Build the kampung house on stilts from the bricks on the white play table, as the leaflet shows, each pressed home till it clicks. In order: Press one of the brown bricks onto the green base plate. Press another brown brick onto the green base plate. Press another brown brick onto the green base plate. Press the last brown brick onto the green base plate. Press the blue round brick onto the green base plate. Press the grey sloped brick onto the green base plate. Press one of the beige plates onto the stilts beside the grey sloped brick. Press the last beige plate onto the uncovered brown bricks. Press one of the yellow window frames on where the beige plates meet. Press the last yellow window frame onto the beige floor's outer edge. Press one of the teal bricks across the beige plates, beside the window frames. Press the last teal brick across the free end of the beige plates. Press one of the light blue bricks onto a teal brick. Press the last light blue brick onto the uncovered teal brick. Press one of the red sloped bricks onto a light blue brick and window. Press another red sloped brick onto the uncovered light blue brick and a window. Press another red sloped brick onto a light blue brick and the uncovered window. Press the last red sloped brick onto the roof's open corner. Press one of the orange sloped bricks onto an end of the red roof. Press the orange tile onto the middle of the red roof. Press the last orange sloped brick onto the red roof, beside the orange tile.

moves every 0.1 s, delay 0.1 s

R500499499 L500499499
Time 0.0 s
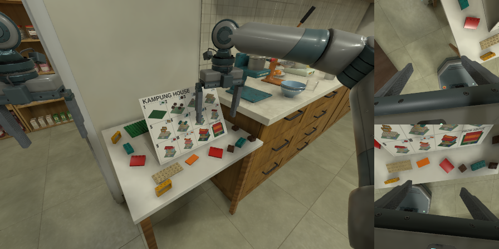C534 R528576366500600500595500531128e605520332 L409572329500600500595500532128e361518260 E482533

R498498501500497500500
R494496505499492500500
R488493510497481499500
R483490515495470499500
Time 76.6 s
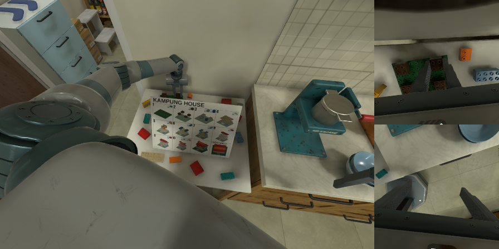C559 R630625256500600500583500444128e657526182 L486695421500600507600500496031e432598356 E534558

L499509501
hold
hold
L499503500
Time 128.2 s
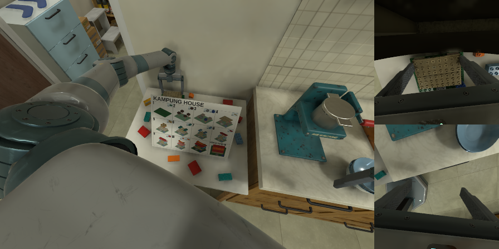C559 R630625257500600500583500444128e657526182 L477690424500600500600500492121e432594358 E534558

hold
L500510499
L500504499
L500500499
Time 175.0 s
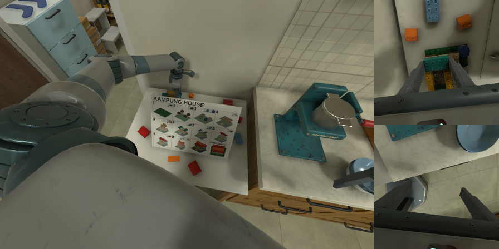C559 R630625256500600500583500444128e657526182 L487688411500600499493499400062e427592358 E534558

L499500498
L498500500
L499500502
L500500503
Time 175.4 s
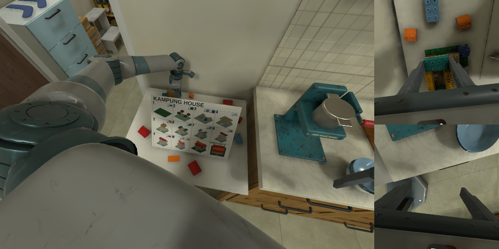C559 R630625257500600500583500444128e657526182 L487688411500600500493500400062e427592358 E534558

L501503501
L501506499
L500509498
L500512498
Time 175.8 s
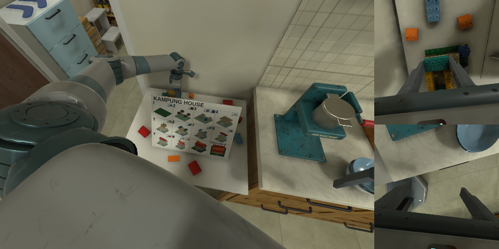C559 R630625257500600500583500444128e657526183 L487689412500600500493500400062e428592358 E534558

L500513498
L500510498
L500505498
L500500498
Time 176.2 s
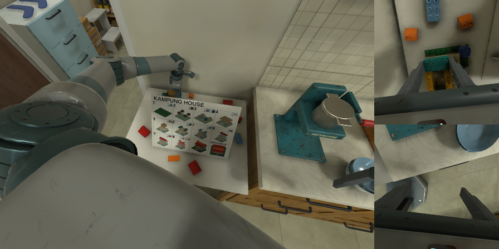C558 R630625257500600500583500444128e658526183 L487690412500600500493500400062e429593359 E534558

L500499498
hold
hold
L499499498500500500510
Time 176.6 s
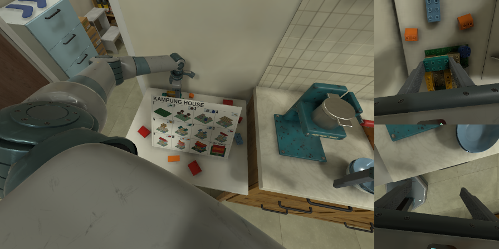C559 R630625257500600500583500444128e657526182 L487689411500600500493500400062e428592357 E534558

L499499498499500500508
L499499499
hold
L500497500
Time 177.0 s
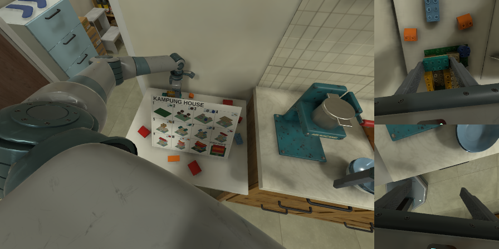C559 R630625256500600500583500444128e657526182 L487689411500600499493499400070e428592358 E534558

L500490499
L500481499
L502470498501501499500e492484505
L508463495500504499500
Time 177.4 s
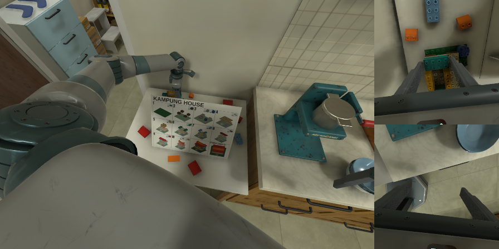C559 R630625256500600500583500444128e657526182 L487687411500600499493499400070e427591358 E534558

L523466486500508498500
L541474477499513496494
L556486468499518495500
L564493465498522494495
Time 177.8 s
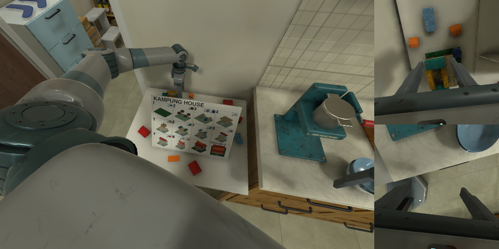C559 R630625256500600500583500444128e658526182 L494676407502600500485500401064e426586360 E534558

L567498462497525493500
L568499461496527492494
L567500461496528492500e543509503
L567500460496529492494
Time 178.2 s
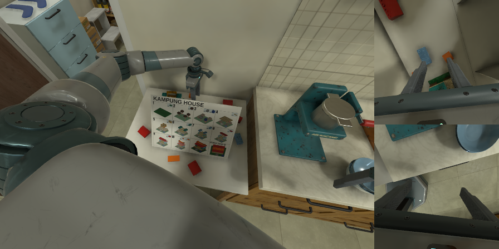C559 R630625256500600500583500444128e657526182 L517674395509599495457499410053e436590361 E534558

L565501457495530493500
L563502454494530493500
L559504450493530494500
L555507447493529494500
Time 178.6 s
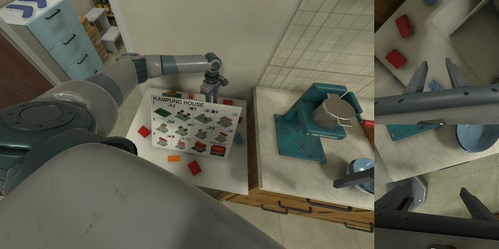C559 R630625256500600500583500444128e657526182 L540675380514598485428499431047e452593361 E534558

L551509443493528495500
L547511441493527496500e554512486
L545512441493525497500e556510483
L543515444494523497500
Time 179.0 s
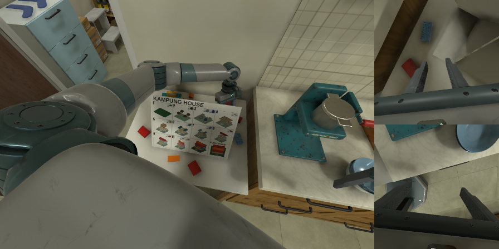C559 R630625256500600500583500444128e657526182 L559678361512595471408499460047e470598357 E534558

L536520452495518498500
L527524462496514498500
L515523477497509499500
L507519489
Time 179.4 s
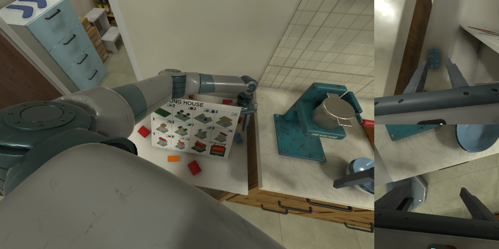C559 R630625256500600500583500444128e657526182 L572685344506593463401499483047e487602350 E534558

L501511497
hold
hold
hold
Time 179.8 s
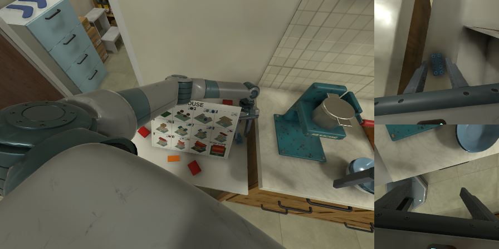C559 R630625257500600500583500444128e657526182 L575690341505592461401500487047e492604346 E534558

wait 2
L498499500
L497499500
hold
L498499500
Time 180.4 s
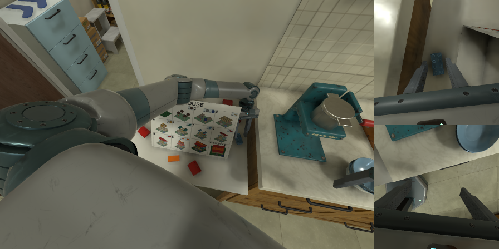C559 R630625257500600500583500444128e657526182 L574690341505592461401500487047e491604347 E534558

hold
hold
Le505495501
Le506488505
Le507482508
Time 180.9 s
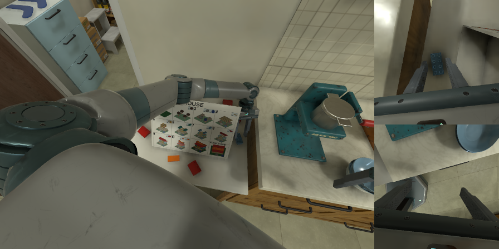C559 R630625257500600500583500444128e657526182 L574690341505592461401500487047e492603347 E534558

Le508480509
Le509480508
Le509480507
Le510481506
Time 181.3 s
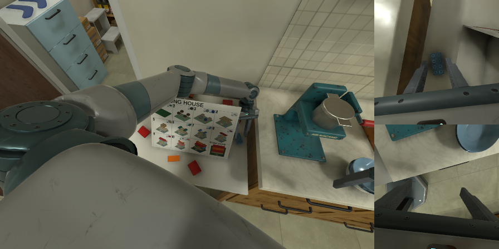C559 R630625256500600500583500444128e657526182 L574690341505592461401500487047e493598350 E534558

hold
hold
hold
hold
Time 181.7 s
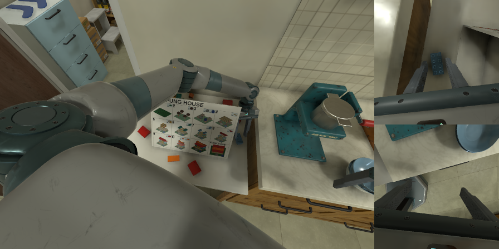C559 R630625256500600500583500444128e657526182 L574690341505592461401500487047e495592352 E534558

L499504500
L499509500e507504495
L499513499
L498512499
L498510500
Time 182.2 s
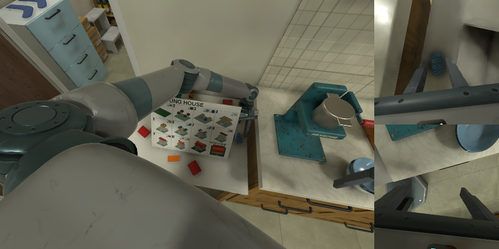C559 R630625256500600500583500444128e657526182 L575693341505592461401500487047e496594351 E534558

L498507500
hold
hold
hold
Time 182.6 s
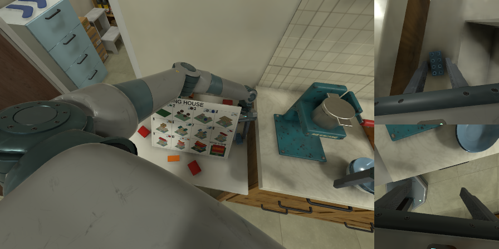C559 R630625256500600500583500444128e657526182 L574696342505592461401500487047e497595350 E534558

L499499499500501499460
L499499499500500499460
L499499500500500500460
L499499500500500500490
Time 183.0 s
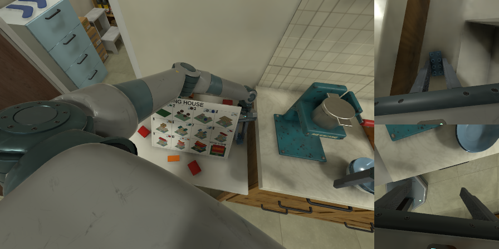C559 R630625256500600500583500444128e657526182 L574696341505592461401500487030e496595350 E534558

L499499500500500500490
L499499499500500500490
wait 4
L498490501500498500500
L496481504500495500500
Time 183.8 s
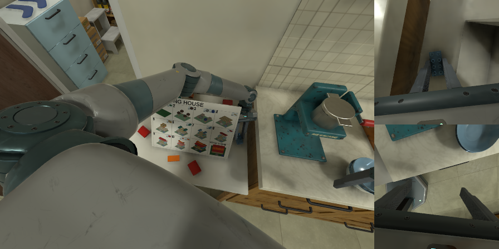C559 R630625256500600500583500444128e657526182 L574696341505592461401500487030e497595350 E534558

L487470517500485499500
L476467530500475500500e453478528
L466469545500465500500e438477530
L461474552499459500500e435478526
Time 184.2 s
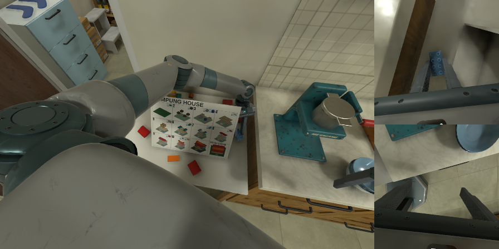C559 R630625257500600500583500444128e656526182 L571688346511592463404500472030e487590356 E534558

L460480554499455499500
L462483552499454499500
L464485550500454500500
L466485549500454500500
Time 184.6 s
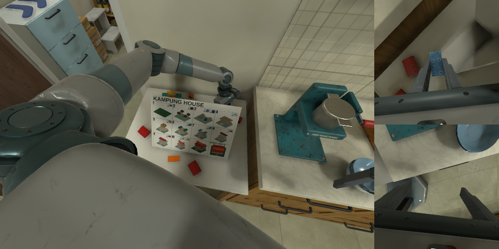C559 R630625256500600500583500444128e657526182 L558680364528592473430500428030e463583364 E534558

L466485548500454500500e456482505
L466486547499454500500e461482503
L465486546499454500500e466483502
L465487546500454500500
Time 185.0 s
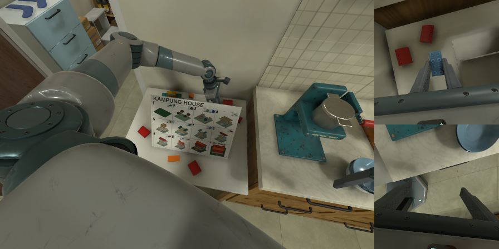C559 R630625256500600500583500444128e657526182 L545675384539592494486500401030e443576367 E534558

L464486546500454500500
L462487545500453500500
L457487543500453500500
L451489538500453500500
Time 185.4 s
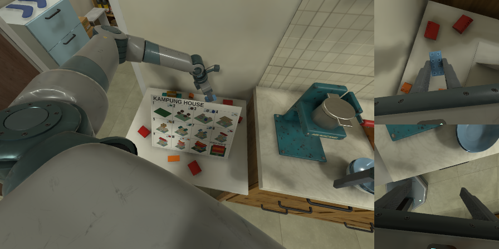C559 R630625256500600500583500444128e657526182 L532671400536592516541500409030e433572366 E534558

L443491531500453500500e473498494
L436494523500453500500e471497493
L429498513500454500500e468498491
L426503506500456500500
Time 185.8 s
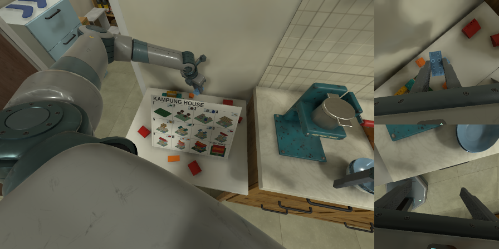C559 R630625256500600500583500444128e657526182 L513668411522592532583500445030e422571363 E534558

L433511501500462500500
L445518499500470500500
L466521498500480500500
L483519499500489500500
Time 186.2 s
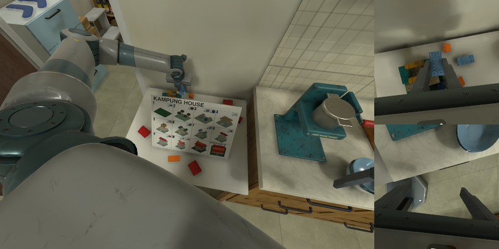C559 R630625257500600500583500444128e658526182 L492671412508592538598499482030e415573360 E534558

L495512499
hold
hold
hold
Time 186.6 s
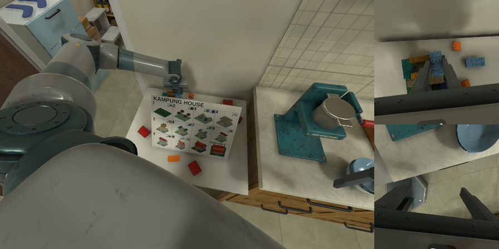C559 R630625257500600500583500444128e657526182 L488677412504592539600499492030e414576359 E534558

hold
hold
L500499499500499500500
hold
L501499498
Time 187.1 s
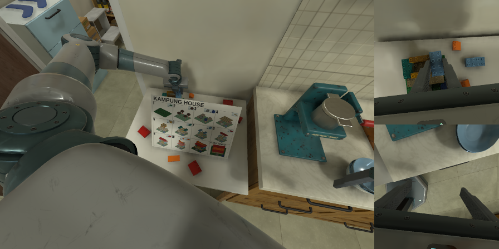C559 R630625257500600500583500444128e657526182 L488676412504592539600499492030e414576359 E534558

hold
hold
hold
L499507499
L499514500
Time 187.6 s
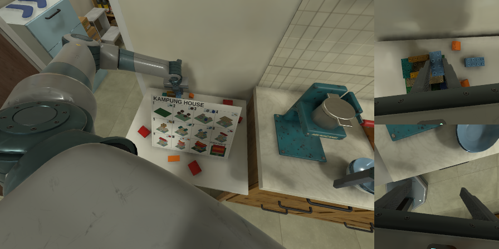C559 R630625257500600500583500444128e657526182 L488677411504592539600499493030e414576359 E534558

L498516500
L497511500501500500500
L497506499
L498504498e503500501
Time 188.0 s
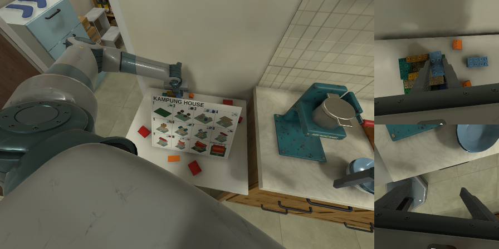C559 R630625256500600500583500444128e657526182 L488682411503592539600499493030e415579359 E534558

L498502498
L499500497
L498500498
L497500500
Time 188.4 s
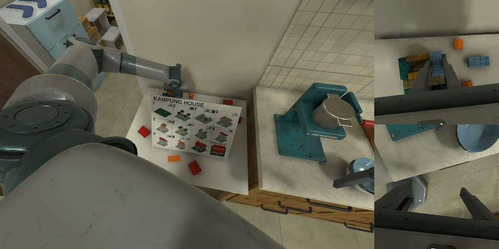C559 R630625257500600500583500444128e657526182 L488682411504592539600499492030e415578359 E534558

L498500502
L499501503
L501503501
L501507499
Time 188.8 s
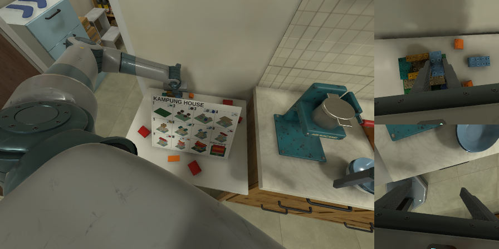C559 R630625257500600500583500444128e657526182 L487682412504592539600499493030e416578359 E534558

L500510498
L500513498
hold
hold
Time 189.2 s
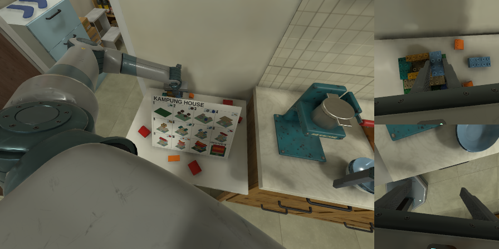C558 R630625257500600500583500444128e658526183 L488683413503591541600500493030e416579360 E534558

L500505498
L500501498
L500500498
hold
